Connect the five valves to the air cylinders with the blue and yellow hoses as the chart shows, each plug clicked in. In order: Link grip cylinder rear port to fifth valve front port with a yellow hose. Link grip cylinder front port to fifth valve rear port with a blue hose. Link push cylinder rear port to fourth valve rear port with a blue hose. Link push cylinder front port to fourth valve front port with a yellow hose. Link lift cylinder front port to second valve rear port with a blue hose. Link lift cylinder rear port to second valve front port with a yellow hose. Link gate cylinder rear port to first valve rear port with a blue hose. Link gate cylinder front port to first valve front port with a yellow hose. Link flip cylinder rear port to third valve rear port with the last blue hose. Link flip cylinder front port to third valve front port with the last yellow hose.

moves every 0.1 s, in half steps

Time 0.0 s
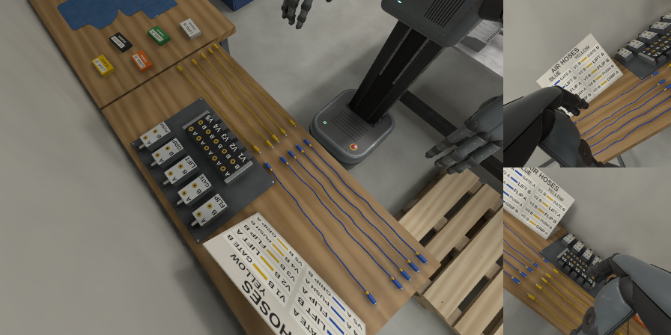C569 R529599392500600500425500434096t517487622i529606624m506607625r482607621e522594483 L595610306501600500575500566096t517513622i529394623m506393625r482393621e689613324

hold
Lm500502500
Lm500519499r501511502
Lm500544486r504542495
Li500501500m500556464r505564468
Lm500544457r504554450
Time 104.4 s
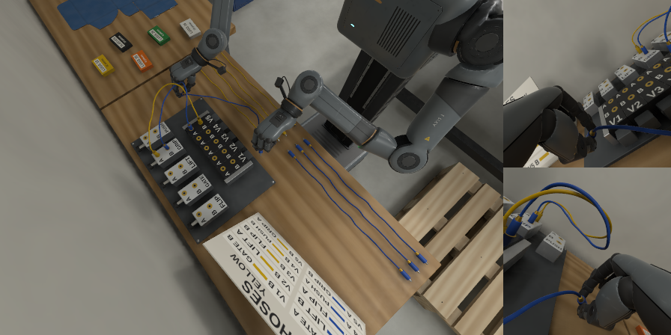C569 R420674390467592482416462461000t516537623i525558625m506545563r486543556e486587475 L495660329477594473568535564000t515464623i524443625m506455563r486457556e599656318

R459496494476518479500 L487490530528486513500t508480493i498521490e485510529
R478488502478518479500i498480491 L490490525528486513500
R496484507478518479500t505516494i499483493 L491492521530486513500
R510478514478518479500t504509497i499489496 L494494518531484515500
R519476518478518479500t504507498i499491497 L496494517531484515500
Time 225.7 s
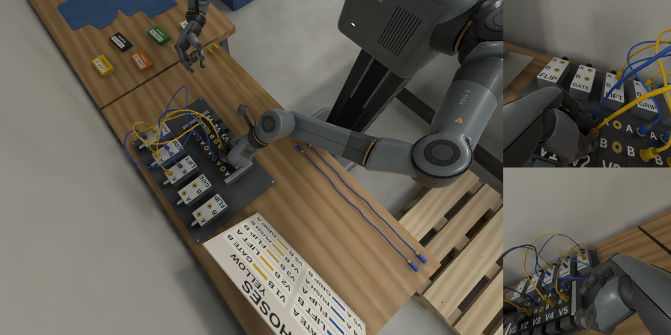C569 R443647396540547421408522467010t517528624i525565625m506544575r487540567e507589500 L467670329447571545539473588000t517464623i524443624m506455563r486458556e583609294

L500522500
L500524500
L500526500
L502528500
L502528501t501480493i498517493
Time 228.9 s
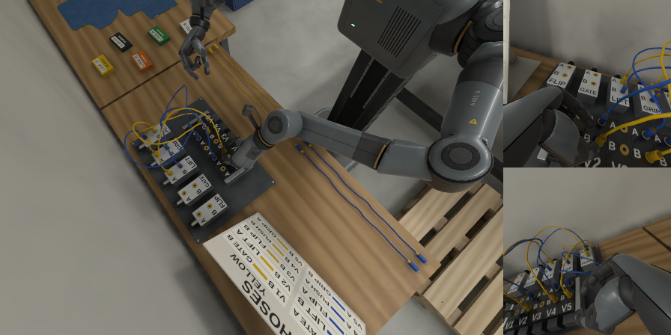C569 R447649389537555425407520468010t517528624i525565625m506544575r487540567e504581496 L472665325447572545538472588010t516472624i525435625m506456574r487460566e587606291

R518504475510500508500 L519472487
R522502472510500506500 L519470487r500500501
R525502469510498506500 L519470485
R524502471510498508500 L520470482
R520502472510500508500 L521468484
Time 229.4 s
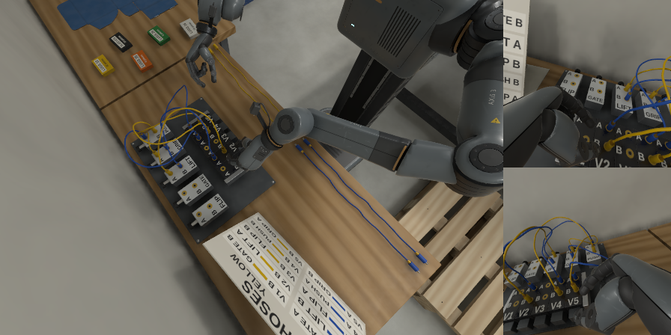C569 R453650382535564432407518469010t517528624i525565625m506544575r487540567e503584496 L478657321447572545538472588011t516473624i525435625m506456575r487460567e593601287

R524504465510500508500 L529468476498502499500e532468488
R535506450516500513500 L549472457492502494500e547456484
R542506440520500515500 L565478440489504488500
R544504439522498515500 L574490432486504487500
R543506442522498513500 L574502427486504485500
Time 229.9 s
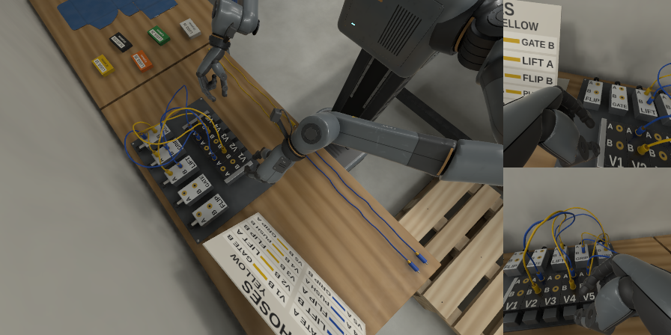C569 R463652369527578444405512470010t517528624i525565625m506544575r487540567e498604492 L493652308454579540538477589011t516473624i525435625m506456575r487460567e607591284

R540506445519498512500 L573510428484506485500
R537506449518498512500 L571514430484506485500e560470501
R535506452518498512500e468540440 L571518430483504484500
R536506454518498512500 L571516430483504484500
R536504454518498512500 L571518428483506484500
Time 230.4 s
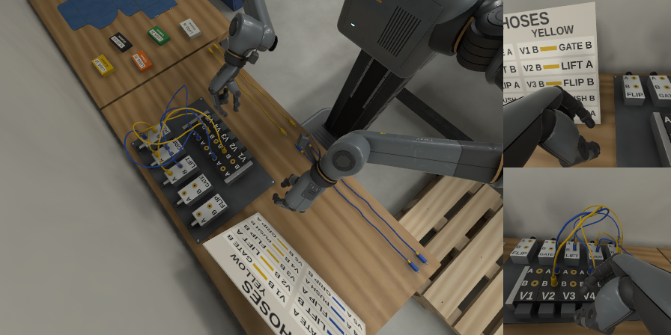C569 R473654356519589459405506470010t517528624i525565625m506544575r487540567e490617477 L513656288467590529540485590011t516473624i525435625m506456575r487460567e623584284

R539506457519498512500 L571524430481506482500
R538502462519498512500 L569522431481506482500
R537502466519498512500 L567524431481504482500
R538500472522498513500 L567526429481504482500
R540498478522498515500 L567528429479506483500
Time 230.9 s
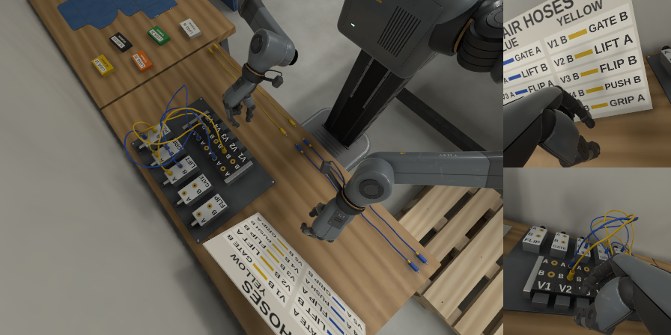C569 R482655348508597477405501469010t517528624i525565625m506544575r487540567e484623457 L532662269484598514543494590011t516473624i525435625m506456575r487460567e635583286

R539496484525498516500e485490432 L567532431479506481500
R543496489527498516500e484480430 L568532435478506479500
R547498490527498516500e491486424 L572528441476506479500
R553504489527496518500e502498417 L579524447476506477500
R560510485530496519500e507498407 L586516456476506477500
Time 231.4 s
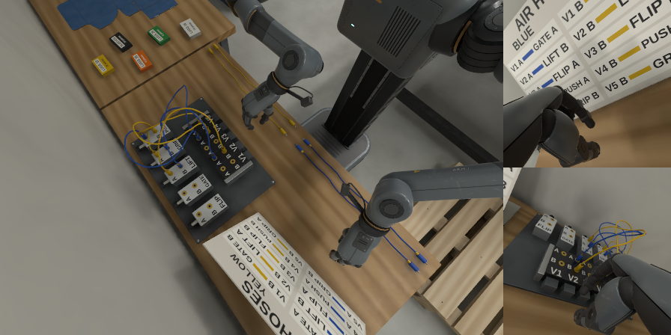C569 R494655345492600501406493466010t517528624i525565625m506544575r487540567e482621438 L552670253504600494548504588011t516473624i525435625m506456575r487460567e642583288

R566516483529498517500e508478401 L594510464474508478500
R569520478529496517500e508446393 L596506474473508476500
R571522478529496517500e514410383 L598502481473506476500
R571526478529496517500e531398377 L599498485476506477500
R569528480529498517500e552408378 L600496487476508477500
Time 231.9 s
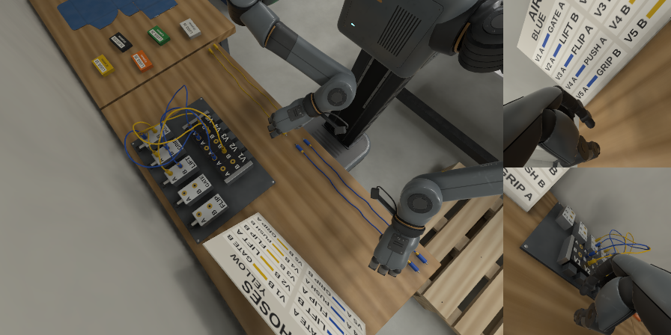C569 R512661341474593527409486461010t517528624i525565625m506544575r487540567e486604408 L579670246523592470556513582011t516473624i525435625m506456575r487460567e655580295

R569528480529498517500e571430383 L600496487476508477500
R567526481529496515500e581452395 L596498488476506477500
R562524482524496514500e582466415 L586498491479506481500
R550522487519498512500e574478436 L572498492483504484500
R541516490517498508500e562484453 L556496492486504487500
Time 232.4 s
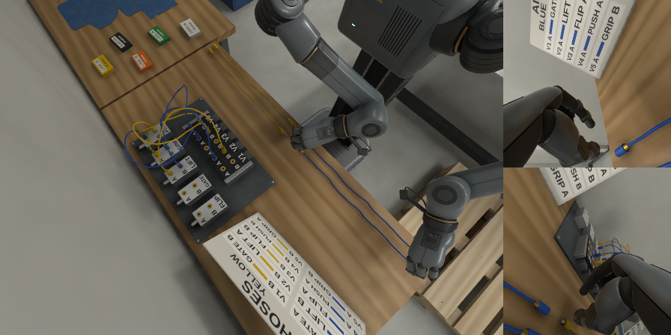C569 R527668337461579547412482456010t517528624i525565625m506544575r487540567e507592382 L602669243536580451563518575011t516473624i525435625m506456575r487460567e665575303

R527510493512498505500e549490467 L540498494489502490500
R514506497e523492486 L518500498
R502502500500500500500 L504500501500500498500
hold
hold
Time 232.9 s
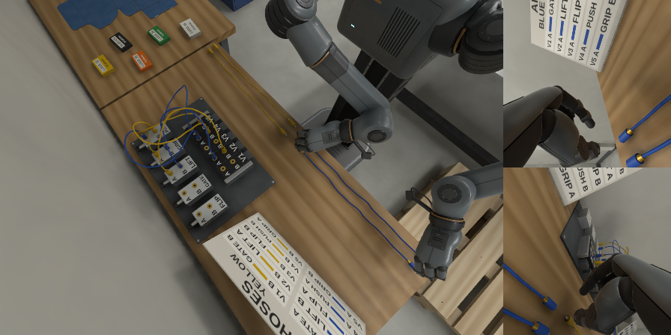C569 R529669337459577549413482455010t517528624i525565625m506544575r487540567e513590378 L606669242538577448565518574011t516473624i525435625m506456575r487460567e666575305

hold
R503512497505500505500e520496489 L498514500495500497500
R503526495510500508500 L495528503490498492500
R505536495513500509500e529534484 L495538505487498491500e481516476
R503538497513500509500 L495540505487498491500e471532466
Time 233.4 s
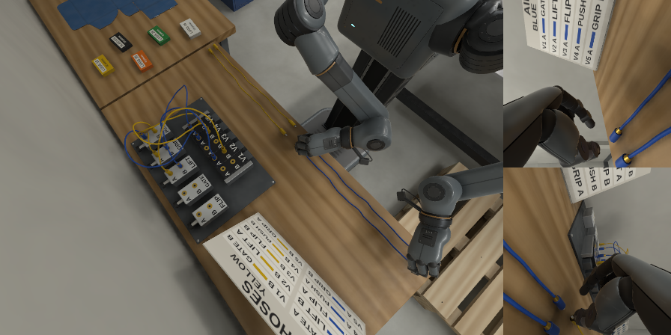C569 R530674336455571555413481454010t517528624i525565625m506544575r487540567e518593375 L606675242542571444565520573011t516473624i525435625m506456575r487460567e662578301

R502532500510498508500 L493534506490498492500e469528469
R502528500505498505500 L497530505494498493500
R502526500 L499524502
R500522500e500526502 L500522502
R498518500e497528503 L500518500
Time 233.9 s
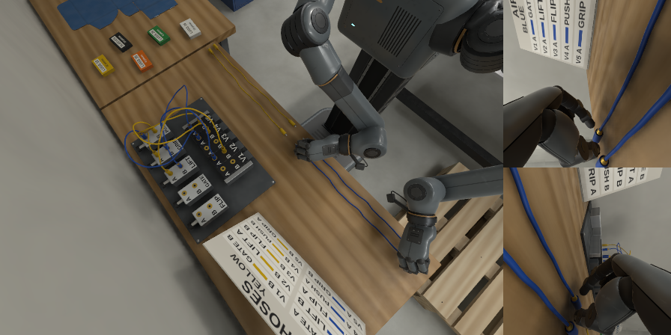C569 R530681336452567557415480452010t517528624i525565625m506544575r487540567e523600374 L605682243546567441565520573011t516473624i525435625m506456575r487460567e656584295

R500514500 L500516500
R500508500
L500504502t501500500
Lt502501500
Rt501499500
Rt501503500i500497500 Lt502497500i499504500
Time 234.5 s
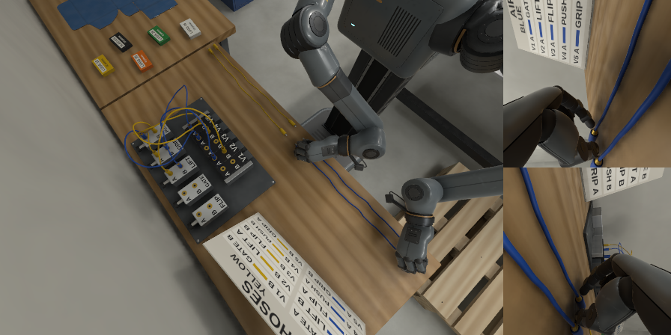C569 R530682336452567557415480452010t516528624i525565625m506544575r487540567e522602374 L605683243546567441565520573010t515472623i525435625m506456575r487460567e655585294

Rt501506500i499495500 Lt502495500i500506500
R499502502 Li500507499
Rt501506500i500495500 Lt501495500i499508499
Rt501505500i500494500 Lt500496500i499508499
Rt500505500 Lt500496500
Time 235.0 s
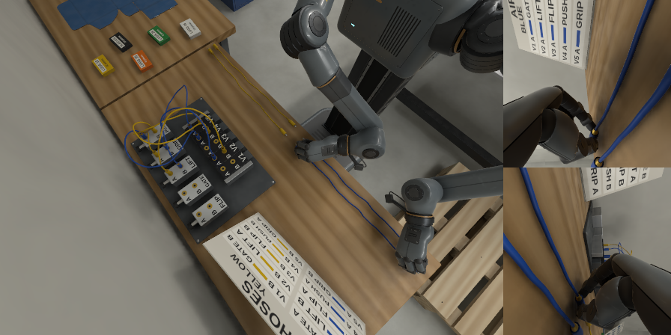C569 R529682336452567557415480452000t517535624i525560626m506544575r487540567e522602374 L605683243545567441565521573001t516466624i525440626m506456575r487460567e655585294

Rt500501499i500497499 Lt501500500
Rt501505498i500494497m500500499r500500499 Lt501497499i499507498r500500499
Rt501509497i499490496m500500497r500500497 Lt501493498i499511496m500500497r500500497
Rt502511497i499488496 Lt501489497i499513495
R502498500m500500497r500500497 L502500501m500500497r500500497
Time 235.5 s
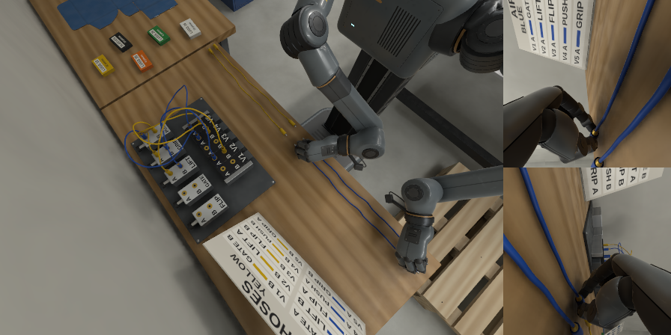C569 R529682336452567557415480452000t516537623i525559625m506544572r487540564e522602374 L605683243545567441565521573000t516465623i524443625m506456572r487460564e655585294

R502482501m500500497r500500497e498486499 L502484501t502489497i499513495m500500497r500500497
R500462502t502508498i499490497m500500497r500500497e497464497 L500462500m500500497r500500497
R495442503t502505499i499494498m500500497r500500497e490444501 L495440503498502500500t503492498i499509497m500500497r500500497
R488432511500498500500t502504499i500495498m500500497r500500497e487430505 L486432512498504500500t503495499i500506498m500500497r500500497e517482518
R470442528498492500500m500500497r500501498e481414513 L460440531499508502500m500500497r500499498e515480517
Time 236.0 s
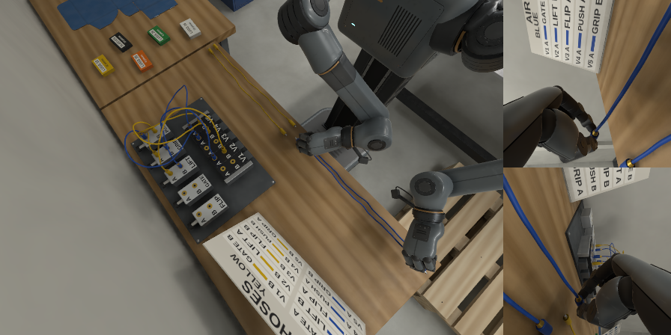C569 R528669338451568556415480451000t516536624i524558625m506544568r487540560e520591374 L603670245544566440566521572000t516465624i524443625m506456568r487460560e661580298

R454462545499486502500e480404519 L439460551500512502500e499494502
R441478554497484503500t502506498r500501500e480412526 L420472557499516504500m500500499r500499500e485510489
R438482555497484503500t502507498i500494498r500501500e471430532 L418482560499516502500e472516478
R440488556499486502500t502508498i499492498r500501499e460450539 L419490562499516502500
R440492556499486502500t502508497i499491497m500501498e451468543 L417492562499518504500
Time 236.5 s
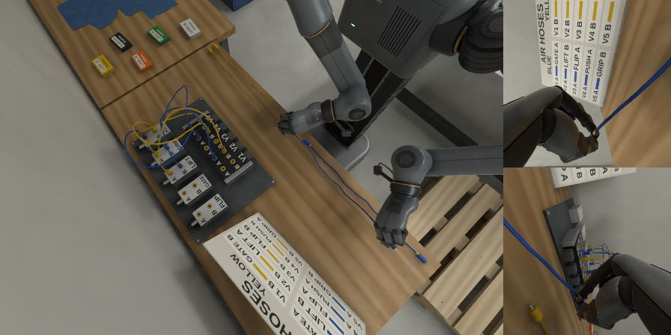C569 R512664352443568546424476440000t516536624i525558625m506544566r487542559e513571382 L582665260533567434575524561000t516466624i524443625m506456566r487459559e656582295

R440496556496484501500t502509497i499490496r500501498e452474547 L417494562499518504500t501494498m500500501r500500501
R440498556496484501500t502510497i499489496m500501498e458470548 L419496562499516504500
R441498558497484503500i499490496e470468543 L419498562499516504500
R441500558497484503500t503511497m500500499e475466541 L419496562499516504500
R440500556497484503500e480468542 L419498562499518504500
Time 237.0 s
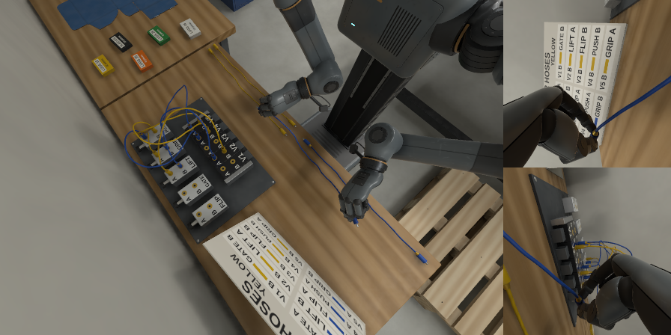C569 R496664367435568534434473430000t516536623i524558625m506545564r486542557e503562394 L559664276519568429583527549000t516465623i524443625m506456567r487459560e640590287

R440500556497484503500e482470542 L421498561499518502500
R447500551498484500500e466486554 L427498556499514502500
R452500545498486500500e414534607 L434498550499514504500
R450502546496486501500e386582667 L432500550499514504500
R438502555495486503500e405590704 L424500557499516504500
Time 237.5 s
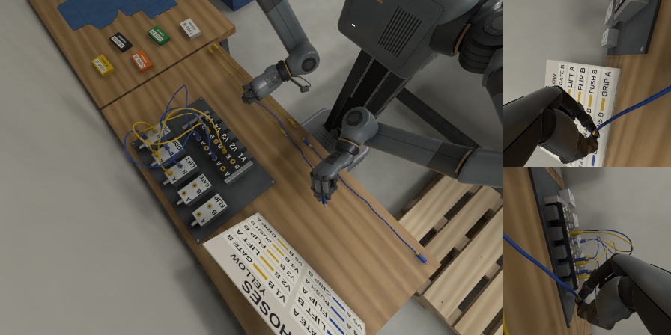C569 R482664379431569523445471422000t516537623i524558625m506545564r486543557e486567419 L539664290507567426588530536000t516465623i524443625m506456567r487459560e622598283

R431502561495486505500e449574707 L419500562499516504500
R431500561497484505500e492550696 L421500561499516504500
R434502556497484505500e519528673 L423502561499516504500
R430504551497482505500e538514643 L420506559499518504500t502493498
R425510546497482503500e547510620 L420512557499518504500t502492498i499507498r500500499
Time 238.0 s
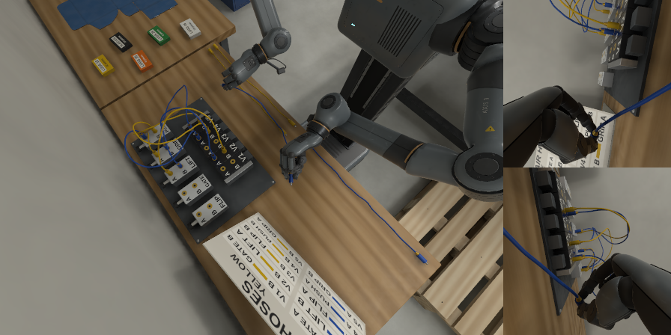C569 R464665393426567511458467416000t516537623i524558625m506545564r486543557e484578466 L517665306493566425592534522000t516465623i524443625m506456567r487459560e601605286

R419518537497484503500e543514596 L421518555499516502500t502491498i499508497m500500499
R418526517499488502500e523524552 L435528543499512502500t502490497i499510496m500500498r500499498
R424536484e492530502 L458542523500508502500t502490497i499511496m500500497r500499498
R439542464e476542471 L481552505t503489497i499512496r500499498
R458546463498498499500e477546467 L493552496m500499498
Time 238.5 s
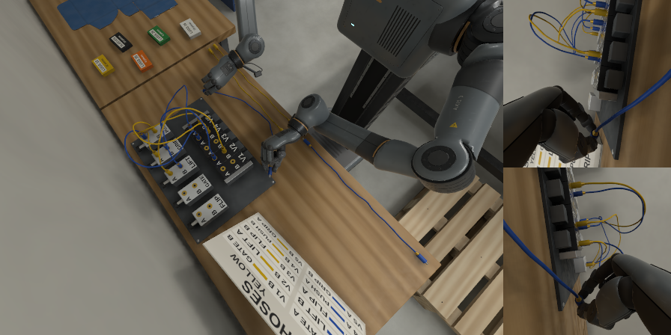C569 R445674392425566505464466413000t516537623i524558625m506545564r486543557e487586476 L504675313487565425593535515000t516465623i524443625m506456564r487458557e588612292

R473540474e484538477 L498542499t502492498i499508497
R484530485e490530484 L500526502t502494498i499505498m500500501
R494520493t502506498i499494498e494518491 L502516501t502497499i500503499m500500501
Rt500501500i500499500e499512496 L502508500t500499500i500501500
R500500498t500499500i500501500 Lt500501500i500499500
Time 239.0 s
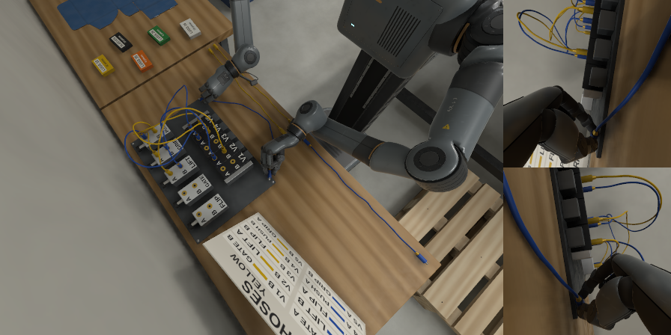C569 R442680389425567504464465413000t515536624i525559625m506545564r486543557e484592472 L504681313487565425593535514001t516466624i524442626m506455565r486458557e587616293

Rt500498500i500502500 Lt500501500m500500499
Rt500498500i500502500 Lt500502500i500498500
Rt500497500i500503500 Lt500503500i500498500
Rt501494500i501504500m500499504r500499503 Lt501506500i501493500m500501504r500501503
Rt501495500m500499507r500498506 Lt501504500i501495499m500501507r500502506
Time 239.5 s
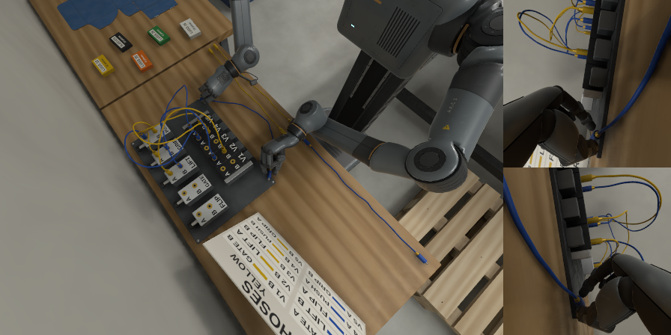C569 R442680389426567504464465413006t516531624i525563625m506544565r487542558e484592472 L504680313487565425592535514007t516470624i525438626m506456566r487458559e587616293

Rm500498508r500498507 Lm500502508r500502507
Rm500500506r500499506 Lm500500506r500501506
Rm500500504r500500504 Lm500500504r500500504
Rm500501503 Lm500499503
hold
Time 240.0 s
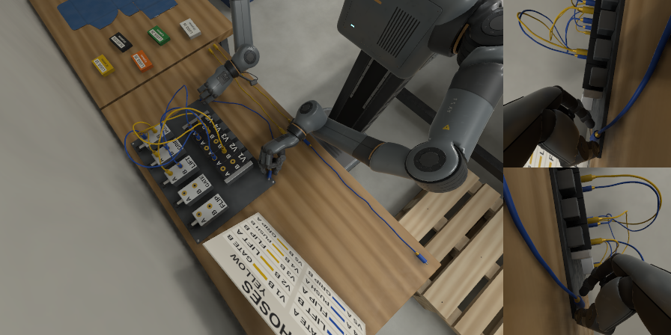C569 R442680389426567504464465413008t516529624i525564625m506544574r487541566e484592472 L504680313487565425592535514009t516472624i525435625m506456574r487460566e587616293

Rr500500501
hold
R500502500 L500502500500502500500
R500506502500496500500 L501504498498508500500
R500506502500494500500 L503506497496512501500
R500504502500494500500 L504506499498512500500
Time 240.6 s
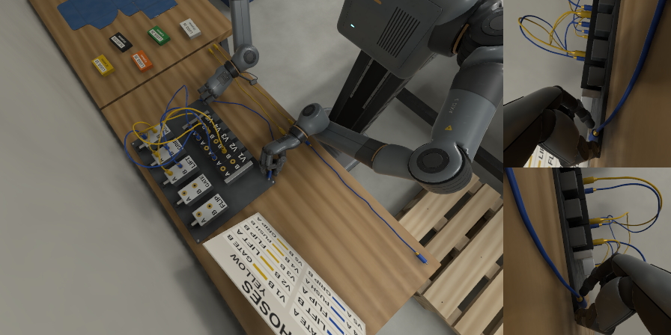C569 R442681389425567502467465412009t516529624i525564625m506544575r487540567e484593472 L504681313482564425593536508009t516472624i525435625m506456575r487459566e588615292

R500504500500496500500 L502506500500508500500
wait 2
Rt501502500i500497500 Lt500497500i500501500
Rt501505500i500495500 Lt500494500i499504500
Ri499495500
Rt500505500i499493499 Lt500495500i499504500
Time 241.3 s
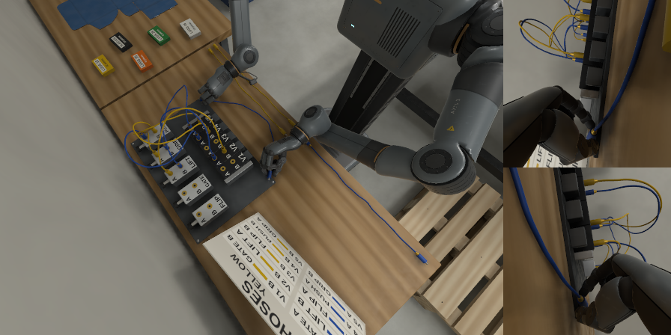C569 R442681389425567500468465412004t517532624i525562626m506544575r487540567e484593473 L504682313481564426593536506004t517467624i525438625m506456575r487459566e589615292

Rt499504500i499493499 Lt500495500i499505500
Rt499504500i499492499 Lt500495500
Rt500503499i499494498 Lt501496499i500504499
Rt502511496i499487495m500500498r500500498 Lt502489496i499511495m500500498r500500498
Rt503518493i498480491m500500497r500500497 Lt503482492i499518491m500500497r500500497
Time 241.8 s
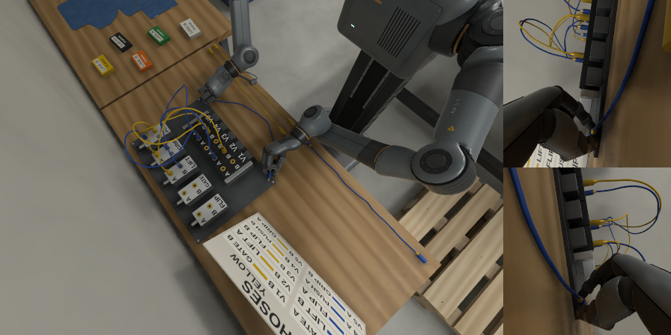C569 R442681389425566500468465412000t516535624i525559626m506544574r487540567e484593473 L504682313481564426593536506000t516464624i525441625m506456574r487459566e589615292

Rt503520492i498478490 Lt503480492i498519491
R500500502t504519493i498477490m500500497r500500497 L500498500t504480492i499519491m500500497r500500497
R503486505m500500497r500500497 L500484500t505483494i499517493m500500497r500500497
R508468508t506515495i499480491m500500497 L500468500t506487496i499513495m500500497
R518454516495504495500t506510497i499486494m500500497r500500497 L502458501507496502500m500500497r500500497e508476492
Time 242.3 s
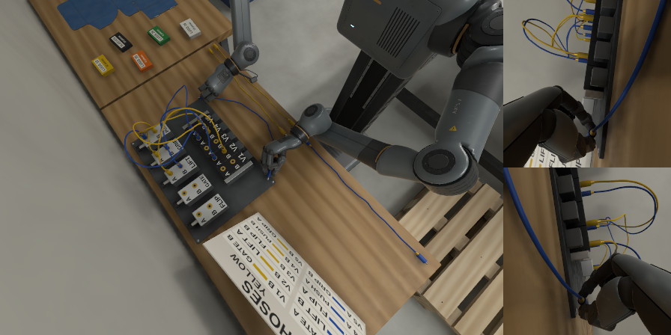C569 R443678390426567501468465412000t514537623i524558625m506544569r487541562e486591475 L504678313481564426593535506000t514463623i525442624m506456570r487459561e590613291

R532452527487510489500t505507498i499489496m500500497 L506456500514492507500m500500497e515476488
R539462533482514484500t505508498m500500497r500500497 L508458498523488511500t504489497i499511496m500500497r500499497
R540474535480518478500t504510498i499488496m500500497r500501497 L510466498528486512500t504492498i499509497m500500497
R526480530478520477500t504512496i499486494m500500497 L504470499530484513500m500500497r500499498
R509482520476520477500t503510497i499490496m500501498 L499474502530484513500r500499498
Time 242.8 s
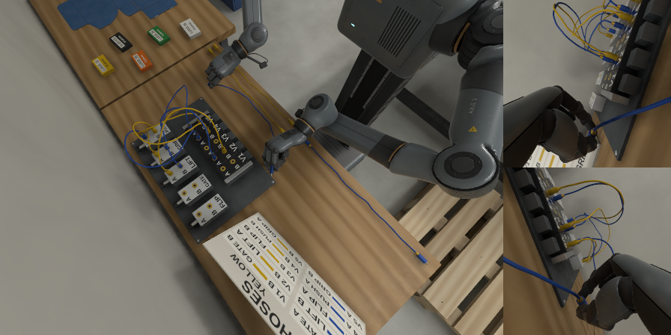C569 R452669398437578498450458424000t516535624i524558625m506544565r487541558e494584486 L506669313482577439588541524000t516464623i525441624m506456565r487458558e596610288

R485482508478518479500r500501499 L487472507530484513500m500499498e504498499
R465482499478518479500m500501499 L478472512531484515500e496498501
R444484490478520479500r500501499 L470472514531484515500
R432484482478520477500 L467472515530484513500
R428480475478518477500t503511497i499489496 L467472515530484513500
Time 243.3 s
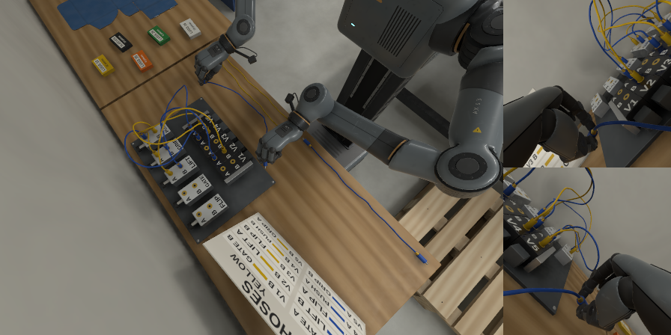C569 R442665397454588490429457444000t517535623i524558625m506545563r486543556e495582487 L500662317478589460577541549000t516464623i525441624m506455563r486458556e595611289

R431474472476518479500t504513496i499487495 L469474514532484513500
R445468471476518479500t504515495i499485494 L475478508530486513500i499509497e497508503
R462460471478520479500t504517494i499483493 L484482502528486513500e504504499
R481452468478520479500t504519493i499481492 L494488493528486513500e516506496
R497444466476520479500t504521492i498479491 L503494487528486513500e525508494
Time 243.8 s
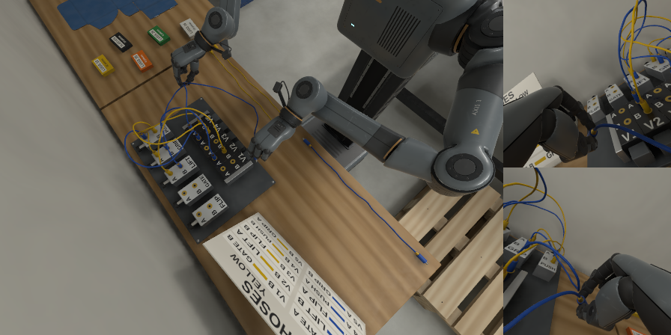C569 R430656388470593477413464467000t517535623i524558625m506545563r486543556e493580483 L494657319472594482564533569000t516464623i525441625m506455563r486458556e595613289

R514436466476520479500t502518494i498481492 L512500482526486512500
R526432465478520479500t502512496i499487495 L517504479523488511500
R536432462478518479500t502509497i499490496e505474497 L521504476523488511500
R540434461478518477500e503478495 L524504473525486510500
R544444460478520477500t503511497i499489496e500482492 L524502473526486512500
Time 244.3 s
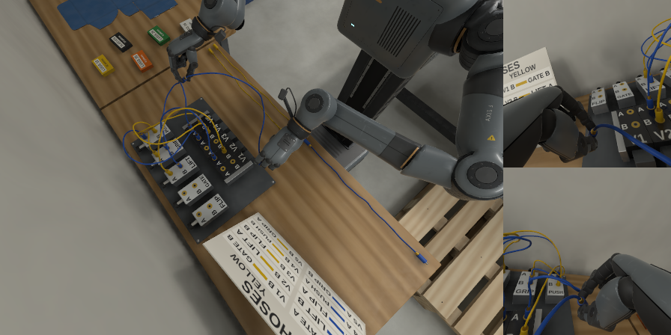C569 R438638378484591461403478489000t514535623i524557625m506545563r486543556e494575483 L498657314463593500552521583000t516464623i525441625m506455563r486458556e605615287

R547460459478520477500t504513496i499487495e495488487 L521500476526486512500
R548480453476518479500t504515495i499485494 L519496479528486512500
R549500450476518479500t504513496i499487495 L517488479530486513500
R553526447478518479500t504515496i499485494 L516484483530484513500
R554546445480518478500t503509498i499490497 L513478486530484513500e534490497
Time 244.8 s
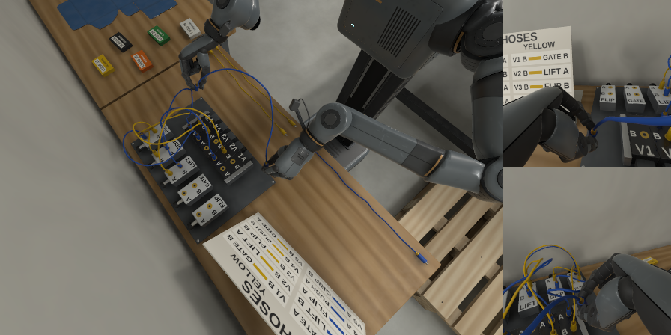C569 R451635365493583444400498510000t515535623i524557625m506545563r486543556e490575476 L502655310451585518539503592000t516464623i525441625m506455563r486458556e618616286

R549556450481516480500t503512497i499488496 L510478489528486512500e530486497
R543554456482514484500t503510497i499489496 L508480492525488510500
R536544464486510487500 L509484494521490509500
R528532472489508490500 L507486496517492508500
R515516486492504494500 L503492497
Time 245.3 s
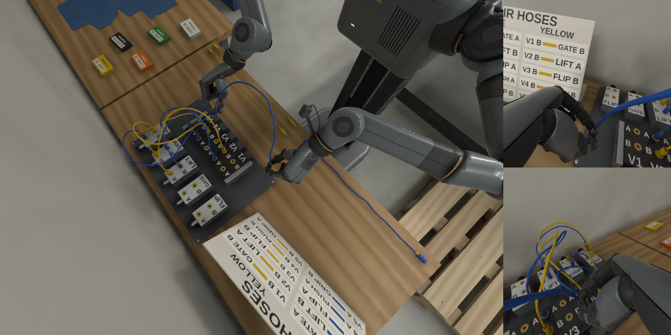C569 R462647353497575434403515521000t514535623i524557625m506545563r486543556e483581465 L504650308441575530529485595000t516464623i525441625m506455563r486458556e625614285

R505506497
R500500500500500500500 L500498500
hold
hold
hold
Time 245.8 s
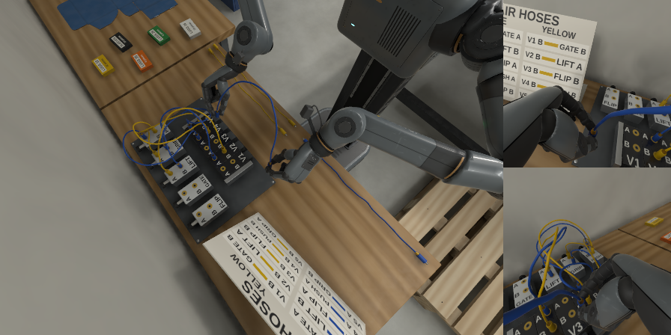C569 R463648353498574433404516521000t514535623i524557625m506545563r486543556e482581464 L504650308440574530529485595000t516464623i525441625m506455563r486458556e625614285

hold
hold
hold
Re499512504
Re499530511
Re499540513
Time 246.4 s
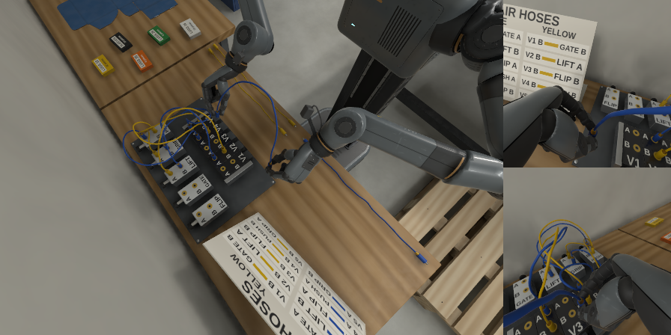C569 R463648353498574433403516521000t514535623i524557625m506545563r486543556e482584465 L504650308440574530529485595000t516464623i525441625m506455563r486458556e625614285

Re500542515
Re501548512
Re501550512
Re504550509
R500500500e504550507
